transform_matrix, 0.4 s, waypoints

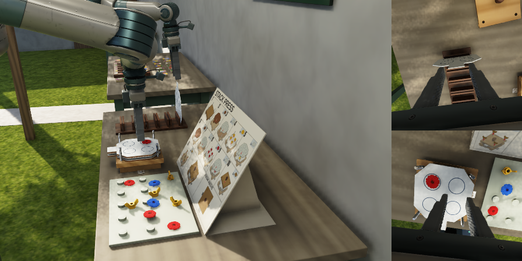R 499 33 117, 1 0 -100, 2 -100 0, 40. L 689 396 228, 8 0 -100, 0 -100 0, 52. Base. Camera 451 -1146 596, 19 91 -37, 98 -21 -2
right matrix: 1.000 0.018 0.007 0.499 0.018 -1.000 0.004 0.033 0.007 -0.004 -1.000 0.117; gripper: 0.040
left matrix: 0.996 -0.003 0.084 0.689 -0.003 -1.000 0.000 0.396 0.084 0.000 -0.996 0.228; gripper: 0.052
base: 0.000 0.000 0.000

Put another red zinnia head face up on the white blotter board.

right matrix: 1.000 0.007 0.000 0.464 0.007 -1.000 -0.003 -0.059 0.000 0.003 -1.000 0.097
left matrix: 0.996 -0.002 0.084 0.689 -0.002 -1.000 0.000 0.396 0.084 -0.001 -0.996 0.228
